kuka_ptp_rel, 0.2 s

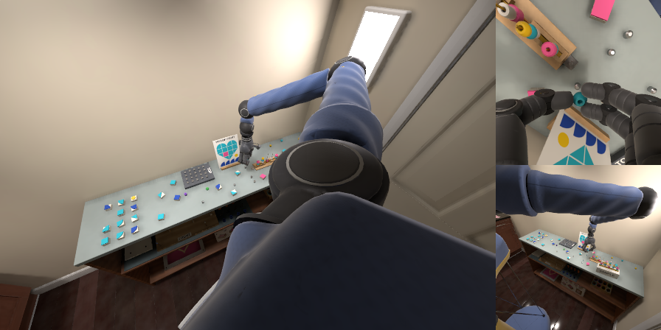R joints 73 87 -102 102 -62 -7 7, 494 -715 79, 0 1 -100, -12 99 1, 9, tips 0 -18 159, 15 13 160, -15 14 160. Torso joints 916. Base. Head -58 48. Camera 95 -79 880, 35 -57 -75, -85 -52 0

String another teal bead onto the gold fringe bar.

PTP_REL {A1 -0.47, A2 3.88, A3 1.04, A4 -0.83, A5 -0.66, A6 1.50, A7 -17.07}
GRIP(0.0)
